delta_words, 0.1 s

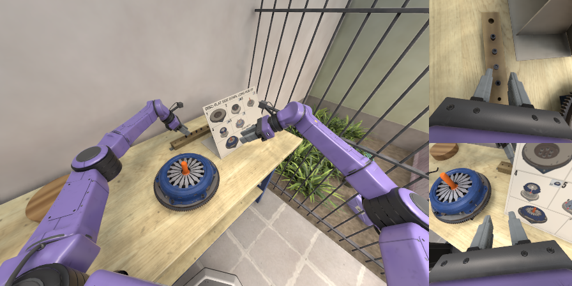R 126 398 468, -74 64 19, 24 0 97, 32. L -160 501 640, 52 82 25, 43 0 -90, 32. Base. Camera 1427, 0 68 73, 100 0 0

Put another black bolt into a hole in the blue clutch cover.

R right 0 L down 4 tipaway 0 B500500500
